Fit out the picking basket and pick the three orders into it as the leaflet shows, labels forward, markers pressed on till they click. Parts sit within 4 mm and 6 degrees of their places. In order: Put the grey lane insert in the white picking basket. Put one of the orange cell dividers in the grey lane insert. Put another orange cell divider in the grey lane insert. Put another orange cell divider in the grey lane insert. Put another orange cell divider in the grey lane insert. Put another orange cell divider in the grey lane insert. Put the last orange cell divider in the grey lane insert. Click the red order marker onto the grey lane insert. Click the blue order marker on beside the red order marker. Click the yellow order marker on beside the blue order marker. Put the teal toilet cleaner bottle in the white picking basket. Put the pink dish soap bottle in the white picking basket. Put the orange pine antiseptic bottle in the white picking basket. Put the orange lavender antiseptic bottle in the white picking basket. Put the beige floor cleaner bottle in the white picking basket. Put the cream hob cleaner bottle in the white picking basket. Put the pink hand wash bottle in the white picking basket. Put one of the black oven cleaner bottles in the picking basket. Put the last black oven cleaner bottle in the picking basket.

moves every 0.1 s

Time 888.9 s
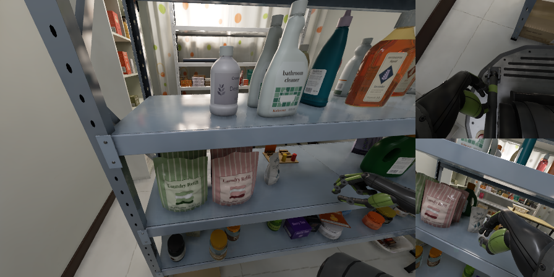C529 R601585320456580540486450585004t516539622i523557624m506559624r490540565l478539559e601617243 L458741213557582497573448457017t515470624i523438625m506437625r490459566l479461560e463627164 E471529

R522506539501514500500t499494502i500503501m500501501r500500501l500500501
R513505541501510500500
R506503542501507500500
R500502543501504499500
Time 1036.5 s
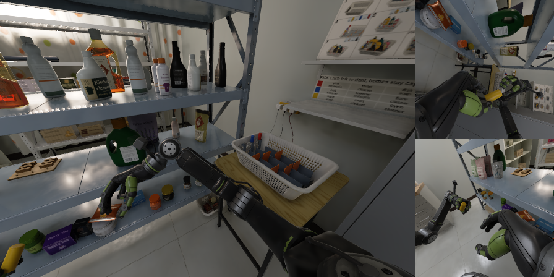C529 R438585306483561423404508527036t515521624i524572625m506572625r490541566l479539559e533599323 L400592280593470522501442419006t515469625i517440625m507455563r490457556l478458551e407624199 E471529

R463464501497497509500e469473506 L508477528508508493500
R464464501498497509500e471470505 L508478528507509493500
R464464502498497509500 L508478528507509493500
R464465501498497509500 L507478526507508494500
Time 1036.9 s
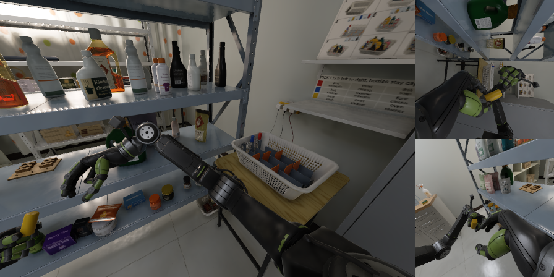C529 R421569307480556419402496521036t515521624i524572625m506572625r490541566l479539559e518587323 L403582291591458505483453414006t515469625i517440625m507455563r490457556l478458551e405621216 E471529

R466467501498497508500 L507480523506507494500
R473472500498497507500e473472494 L506484518505505495500
R480479500499498505500e484474497 L505488514504504497500
R490488501500500503500 L504493507
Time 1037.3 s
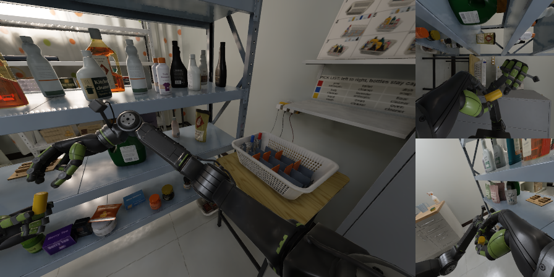C529 R410558307479552417402488517036t515521624i524572625m506572625r490541566l479539559e506575320 L405576299588453494473460412006t515469625i517440625m507455563r490457556l478458551e405618227 E471529

L502496502
hold
hold
hold
hold
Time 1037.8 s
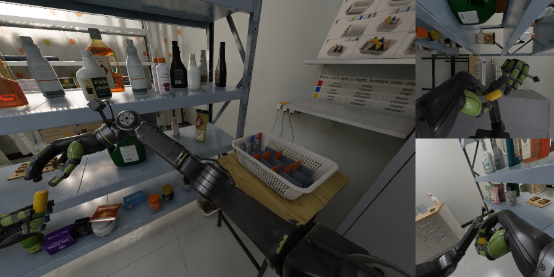C529 R409558307478552417402487518036t515521624i524572625m506572625r490541566l479539559e506574320 L405575299588453495473460412006t515469625i517440625m507455563r490457556l478458551e405617228 E471529

R503499499 L501499498
R503498498 L501499497
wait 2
R502499500
hold
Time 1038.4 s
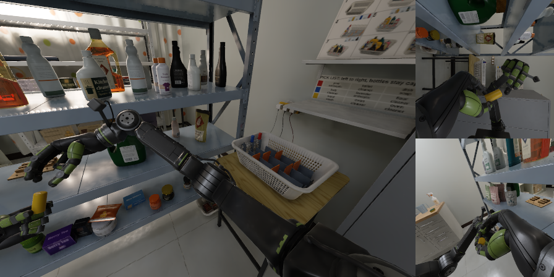C529 R410558307478552417402487518036t515521624i524572625m506572625r490541566l479539559e506574320 L405575298588453495473460412006t515469625i517440625m507455563r490457556l478458551e405617227 E471529

R501501498500500499500
R499506495500498497500e499496499
R497511492500497496500e500492501
R497511492500498496500e500493501 Lt503486496i501514495
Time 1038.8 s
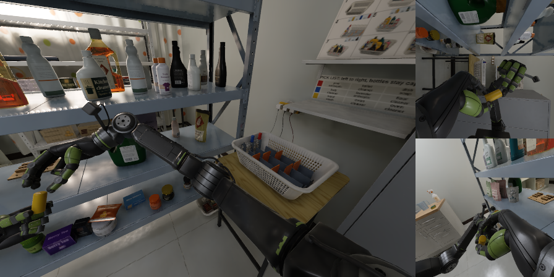C529 R409562304483553417401492515036t515521624i524572625m506572625r490541566l479539559e506573321 L405575298588453495473460412006t515469625i516440625m507455563r490457556l478458551e405617227 E471529

R498510493500499497500e501496501
R499509494e501499501
R501509495e503502502
R501508494e502502502
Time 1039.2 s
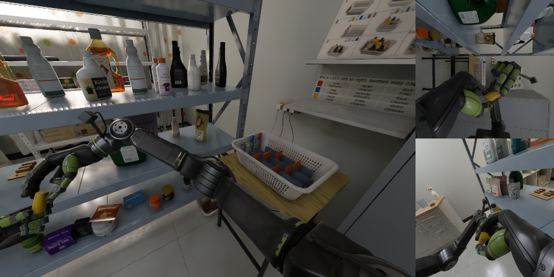C529 R408566302485553417401494514036t515521624i524572625m506572625r490541566l479539559e507572321 L405575298588453495473460412007t516469625i516440625m507455563r490457556l478458551e405617227 E471529

R501507495e503503501
R501503497500500500500
hold
hold
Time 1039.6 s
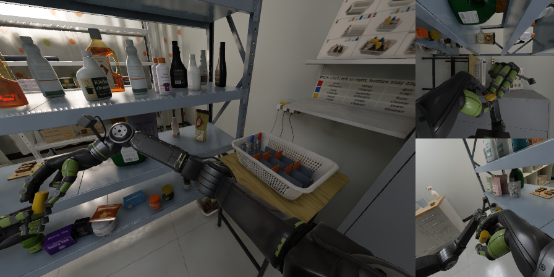C529 R408568301485553416401494514036t515521624i524572625m506572625r490541566l479539559e508573322 L405575298588453495473460412007t516469625i516440625m507455563r490457556l478458551e405617227 E471529

R502498500 Lt500486496
hold
hold
hold
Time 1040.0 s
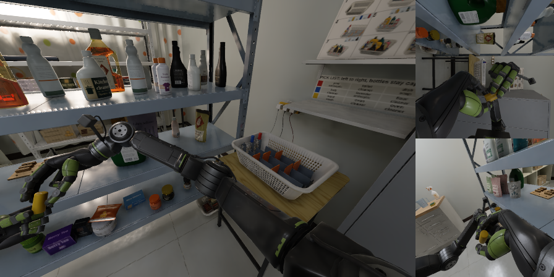C529 R408568301485553416401494514036t515521624i524572625m506572625r490541566l479539559e508573322 L405575298588453495473460412006t515469625i516440625m507455563r490457556l478458551e405617227 E471529

hold
Rt500510500i500491500m500490500
Rt500512500i500488500m500488500
Rt500512500i499488500m500487500
Rt500509500i499495500m500497500
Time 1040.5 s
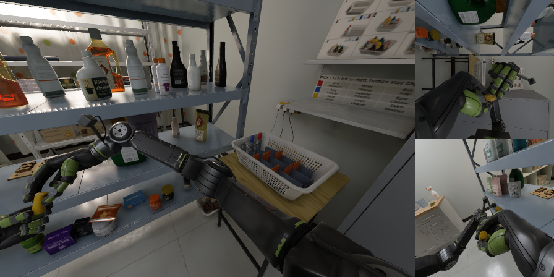C529 R408568301485553417401494514017t515531624i524561625m507563626r490541566l479539559e508573322 L405575298588453495473460412006t515469625i516440625m507455563r490457556l478458551e405617227 E471529

Rt500497500i500495500m500500499
Rt500507498i499497499m499494497r500500499
Rt501516494i499493497m499489495r500500497l500500497
Rt502520493i498493497m499489496
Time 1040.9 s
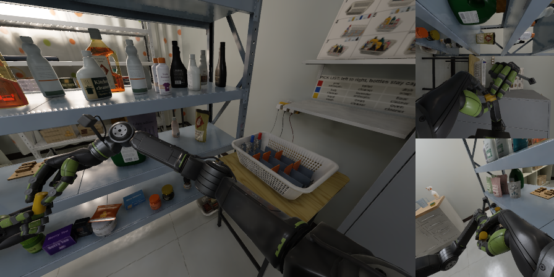C529 R408568301485553417401494514014t515531624i524559625m506562625r490541565l479539559e508573322 L405575298588453495473460412006t515469625i516439625m507455563r490457556l478458551e405617227 E471529

Rt502516494i499494497r500500497
Rt501516495i499493498m500489496r500500497l501501498
Rt501515495r500500497l501501498
Rt501516495i499492498r500500497l501501498
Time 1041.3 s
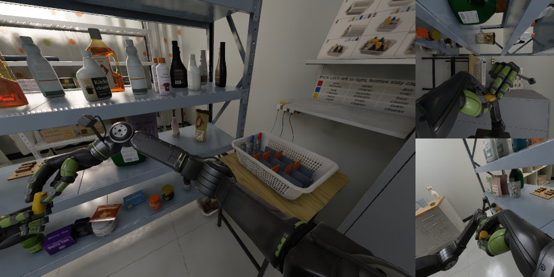C529 R408568301485553417401494514013t515533624i524559625m506562626r490541562l479540555e508573322 L405575298588453495473460412006t515469625i516439625m507455563r490457556l478458551e405617227 E471529

Ri498492497r500500497l500500498
Rt501517494l500500498
Ri498492497m500488495r500501497l500500498
Rt501518494l500501498
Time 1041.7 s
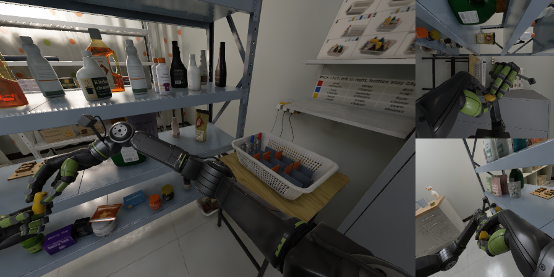C529 R408568301485553417401494514013t515532624i523559625m507562626r490541558l479541552e508573322 L405575298588453495473460412007t515469625i516439625m507455563r490457556l478458551e405617227 E471529

hold
Rr499501499
hold
hold
Rt501516495i499493498m499489496r500501499
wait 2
Lt501492498i501509497
Lt500499500i500501500
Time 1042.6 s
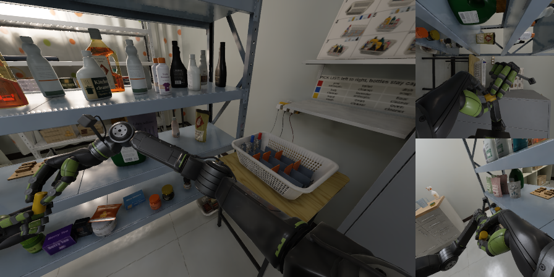C529 R408568301485553417401494514013t515532624i524559625m507562626r490543556l478541551e508573322 L405575298588453495473460412007t515469625i516439625m507455563r490457556l478458551e405617227 E471529

Lt500502500i500498500
Lt500503500i500496500
Lt501508500i500492500m500500502r500501501l500501501
Lt501512499i500489500r500501502l500500503
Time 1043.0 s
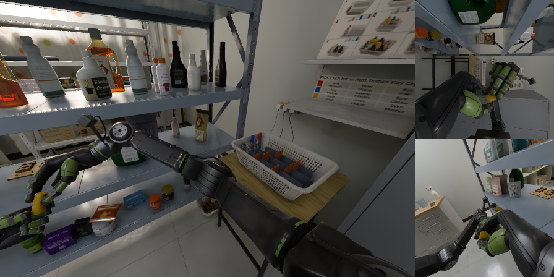C529 R408568301485553417401494514013t515532624i524559625m507562626r490543556l478541551e508573322 L405575298588453495473460412013t515474625i516435625m507455563r490457556l478458551e405617227 E471529

Lt500508499m500502507r500502506l500501504
Lm500502508r500501504l501503504
Lt500499500m500501507r500502506l501502505
Lt500499500m500499505r500501505l500500503
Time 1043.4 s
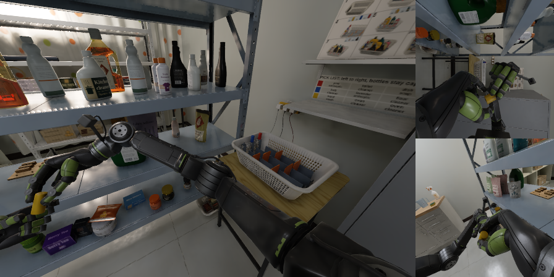C529 R408568301485553416401494514013t515532624i524559625m507562626r490543556l478541551e508573322 L405575298588453495473460412024t515481624i516426625m507457571r490459562l478461556e405617227 E471529

Ll500500503
Lr500500502
L501501499r500500501
L498506496l501500501
